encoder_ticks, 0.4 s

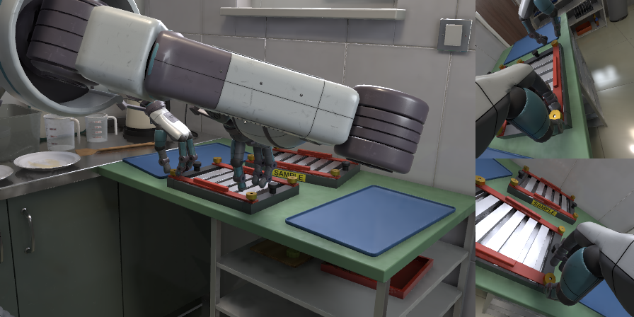R joints 95 54 -87 137 33 -85 84, 566 -125 82, 0 0 -100, 100 0 0, 35, tips 21 30 153, 29 86 155, 6 85 154. L joints 98 66 -91 127 79 -44 -10, 544 154 57, 1 0 -100, -36 93 0, 17, tips 24 -39 153, 30 -78 155, 6 -75 153. Torso joints 436. Base. Camera -315 -945 477, 69 67 -27, 71 -71 2
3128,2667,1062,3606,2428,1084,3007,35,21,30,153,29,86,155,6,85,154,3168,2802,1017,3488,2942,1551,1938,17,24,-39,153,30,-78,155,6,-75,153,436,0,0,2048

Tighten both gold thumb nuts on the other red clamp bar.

3128,2667,1062,3607,2428,1083,3008,35,22,30,153,30,86,154,6,85,155,3177,2782,1023,3445,3099,1514,1702,1,22,-56,147,29,-63,150,7,-72,152,436,0,0,2048
